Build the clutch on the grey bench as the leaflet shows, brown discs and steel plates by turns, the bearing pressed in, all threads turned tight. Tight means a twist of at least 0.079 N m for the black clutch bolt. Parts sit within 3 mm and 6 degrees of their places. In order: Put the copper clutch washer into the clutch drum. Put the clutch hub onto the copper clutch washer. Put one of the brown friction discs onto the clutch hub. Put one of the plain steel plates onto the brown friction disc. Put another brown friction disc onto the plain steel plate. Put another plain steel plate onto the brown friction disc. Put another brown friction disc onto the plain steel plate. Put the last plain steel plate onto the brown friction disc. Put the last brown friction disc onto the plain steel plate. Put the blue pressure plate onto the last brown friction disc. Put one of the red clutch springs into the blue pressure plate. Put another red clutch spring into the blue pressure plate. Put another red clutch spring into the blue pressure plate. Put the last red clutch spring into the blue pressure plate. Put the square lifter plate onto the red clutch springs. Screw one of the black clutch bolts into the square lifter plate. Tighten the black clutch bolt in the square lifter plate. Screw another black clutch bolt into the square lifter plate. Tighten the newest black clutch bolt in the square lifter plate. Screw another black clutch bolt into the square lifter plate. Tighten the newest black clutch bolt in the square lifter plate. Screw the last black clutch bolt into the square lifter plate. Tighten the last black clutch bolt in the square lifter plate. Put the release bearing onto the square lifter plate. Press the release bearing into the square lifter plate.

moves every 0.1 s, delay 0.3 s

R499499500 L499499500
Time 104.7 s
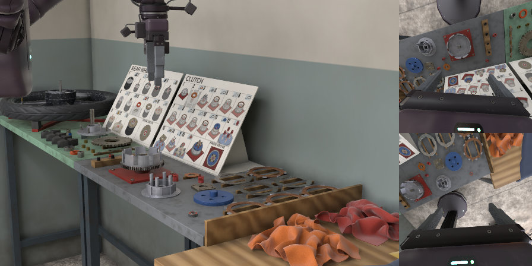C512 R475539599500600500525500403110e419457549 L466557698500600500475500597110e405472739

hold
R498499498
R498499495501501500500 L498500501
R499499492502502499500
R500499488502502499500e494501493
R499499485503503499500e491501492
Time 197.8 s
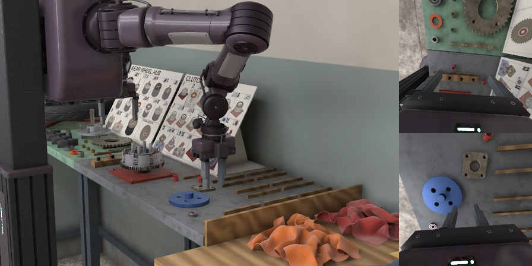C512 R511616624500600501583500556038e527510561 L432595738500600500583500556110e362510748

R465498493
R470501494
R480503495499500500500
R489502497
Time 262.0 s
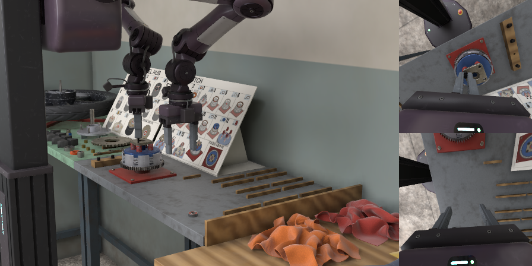C512 R489596638500600501583500556066e531492588 L455596679500600500494500600009e432499743

hold
hold
hold
L498500500500524500500
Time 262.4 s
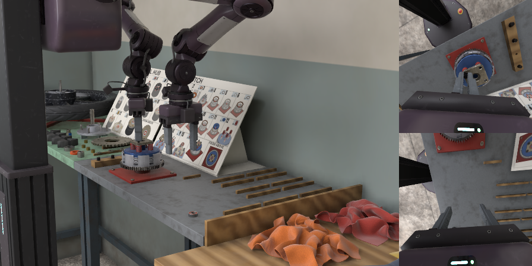C512 R489596638500600501583500555066e531492588 L455598679500600500494500600009e432500743

L498500500500548500500e508487499
L498500500500556500500
L498499500500557500500
L498499500500557500500e509486497
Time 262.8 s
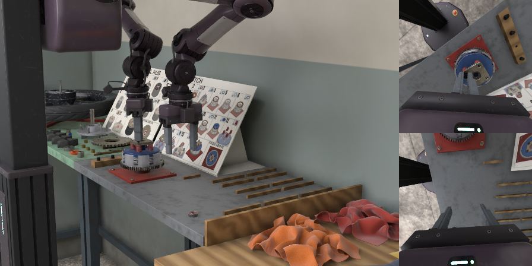C512 R489596637500600501583500556066e531492588 L455598679501600500519500598009e432500743

L498499500500558500500
L499499500500557499500e510484495
L499499500500557499500
L499499500501557500500e512485493
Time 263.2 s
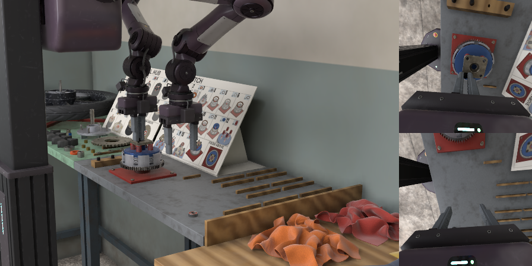C512 R489596637500600500583500555066e531492588 L455598679500600499587500549009e437494742

L499499500501557499500e508489495
L499499500500556499500e502494499
L499499500500556499500e499499500
L499499500500557499500e500498500
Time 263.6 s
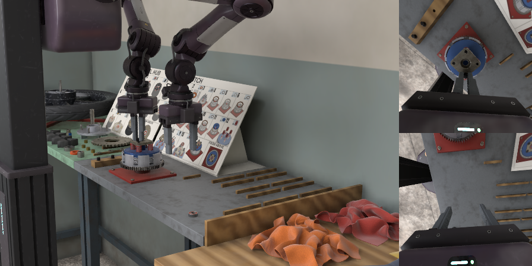C512 R489596638500600501583500556066e531492588 L455598679500600499593500464009e441487739

L499499500500557499500e497502501
L499499500501557499500
L499499500500557499500e499499500
L499499500500557500500e499499501
